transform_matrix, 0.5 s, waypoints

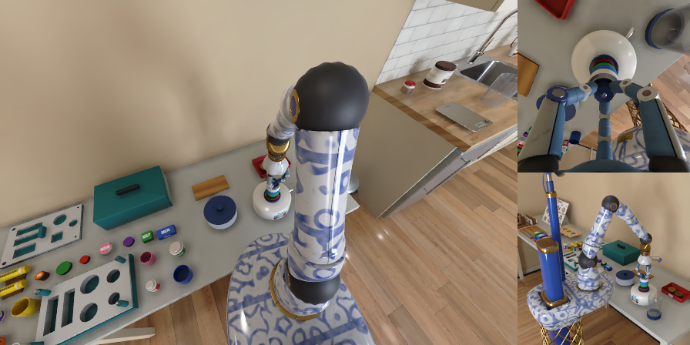R 422 -55 187, 0 0 -100, -96 -29 0, 22, tips 0 -19 146, 17 8 146, -16 11 146. Base. Head -17 53. Camera 11 130 829, 58 -17 -80, -29 -96 0
matrix: 0.285 -0.958 0.003 0.422 -0.958 -0.285 0.004 -0.055 -0.003 -0.004 -1.000 0.187; gripper: 0.022; thumb: 0.000 -0.019 0.146; index: 0.017 0.008 0.146; middle: -0.016 0.011 0.146
base: 0.000 0.000 0.000
head: -0.292 0.920

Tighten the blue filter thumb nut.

matrix: 0.115 -0.993 0.002 0.423 -0.993 -0.115 0.000 -0.055 0.000 -0.003 -1.000 0.186; gripper: 0.008; thumb: 0.000 0.005 0.133; index: -0.017 -0.002 0.124; middle: 0.010 -0.015 0.125
